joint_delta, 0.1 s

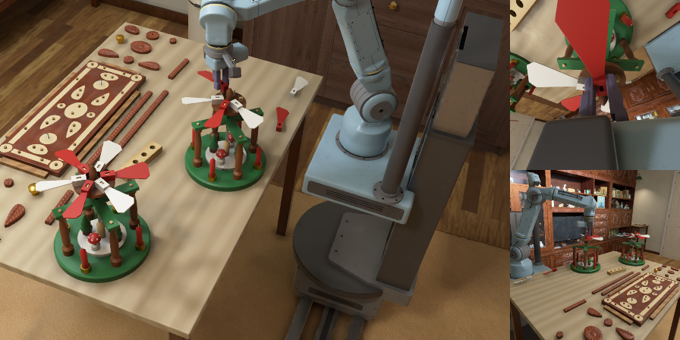R joints -32 18 11 85 -27 93 46, 418 324 248, -6 4 -100, -51 -86 0, 15. Torso joints 373. Base. Camera -42 1494 1163, 20 -69 -69, -93 -35 8

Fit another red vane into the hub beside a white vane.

R499503500499500497503485 B500500500
